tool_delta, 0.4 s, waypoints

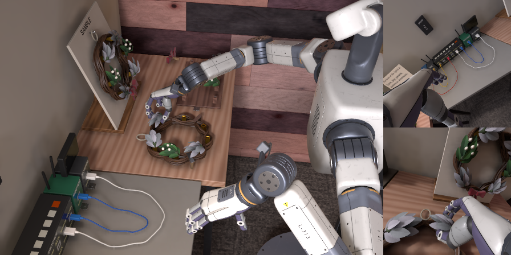R -112 1076 1279, -17 96 -23, -87 -4 48, 36, tips 21 22 124, 24 73 125, 6 72 123, -10 43 56, -22 42 51. L 69 858 644, 0 100 0, 99 0 -12, 96, tips 15 12 123, 21 -106 124, 4 -106 125, -13 -107 122, -28 -104 102. Base. Camera 1141, 1 66 75, 100 -1 0

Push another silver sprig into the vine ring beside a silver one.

R497502499500500500486t498534488i497480495m499484495r500500501l500500500 L503498499500500500500 B500500499
